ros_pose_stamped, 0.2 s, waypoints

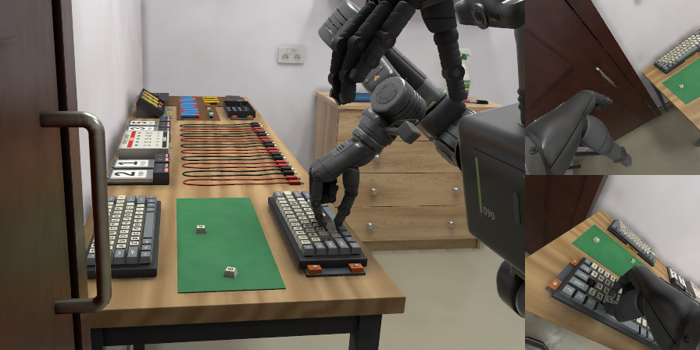R 407 -53 51, 0 0 -100, 100 -4 0, 4, tips 15 34 125, 16 62 126, 7 44 68, -10 42 60, -21 40 54. L 462 299 320, 0 0 -100, -100 0 0, 96, tips 15 12 123, 21 -106 124, 4 -106 125, -13 -107 122, -28 -104 102. Base. Camera 678 793 387, -17 -94 -29, -99 16 4
right_pose: {position: {x: 0.4073, y: -0.0527, z: 0.0507}, orientation: {x: -0.719, y: -0.695, z: 0.001, w: 0.002}}
right_gripper: {position: 0.0039}
right_thumb: {thumb_x: 0.0145, thumb_y: 0.0338, thumb_z: 0.1248}
right_index: {index_x: 0.0155, index_y: 0.0619, index_z: 0.1260}
right_middle: {middle_x: 0.0067, middle_y: 0.0436, middle_z: 0.0677}
right_ring: {ring_x: -0.0098, ring_y: 0.0415, ring_z: 0.0601}
right_little: {little_x: -0.0214, little_y: 0.0403, little_z: 0.0543}
left_pose: {position: {x: 0.4619, y: 0.2991, z: 0.3198}, orientation: {x: 0.707, y: -0.707, z: 0.000, w: 0.001}}
left_gripper: {position: 0.0960}
left_thumb: {thumb_x: 0.0151, thumb_y: 0.0120, thumb_z: 0.1231}
left_index: {index_x: 0.0211, index_y: -0.1057, index_z: 0.1242}
left_middle: {middle_x: 0.0040, middle_y: -0.1062, middle_z: 0.1253}
left_ring: {ring_x: -0.0125, ring_y: -0.1069, ring_z: 0.1215}
left_little: {little_x: -0.0281, little_y: -0.1044, little_z: 0.1022}
base: {forward: 0.0000, left: 0.0000, turn_left: 0.000}

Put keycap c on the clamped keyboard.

right_pose: {position: {x: 0.4078, y: -0.0527, z: 0.0502}, orientation: {x: -0.719, y: -0.695, z: 0.001, w: 0.002}}
right_gripper: {position: 0.0126}
right_thumb: {thumb_x: 0.0145, thumb_y: 0.0258, thumb_z: 0.1248}
right_index: {index_x: 0.0145, index_y: 0.0669, index_z: 0.1260}
right_middle: {middle_x: 0.0067, middle_y: 0.0436, middle_z: 0.0697}
right_ring: {ring_x: -0.0098, ring_y: 0.0415, ring_z: 0.0621}
right_little: {little_x: -0.0214, little_y: 0.0403, little_z: 0.0563}
left_pose: {position: {x: 0.4619, y: 0.2992, z: 0.3197}, orientation: {x: 0.707, y: -0.707, z: -0.001, w: 0.001}}
base: {forward: -0.0005, left: 0.0005, turn_left: 0.000}
